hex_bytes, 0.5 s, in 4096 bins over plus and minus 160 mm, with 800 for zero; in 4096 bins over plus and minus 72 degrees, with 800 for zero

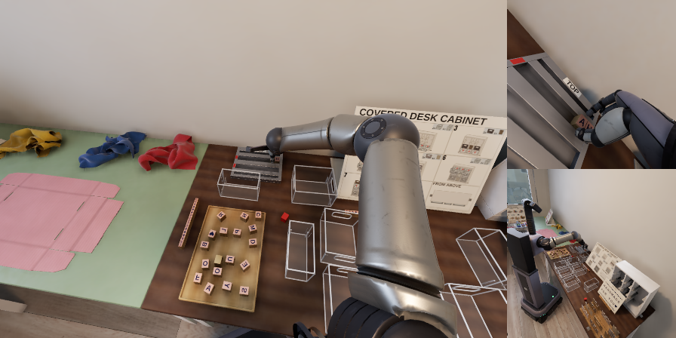R 74 571 556, 0 100 3, 16 -3 99, 15, tips 12 20 104, 13 58 105, 6 38 53, -9 35 47. Base. Head -20 49. Camera 612, 0 76 65, 100 0 0

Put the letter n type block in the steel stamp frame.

8C04FE48A7F380861ACA180080080080180C8018007FA86D8017FB863800800800800800
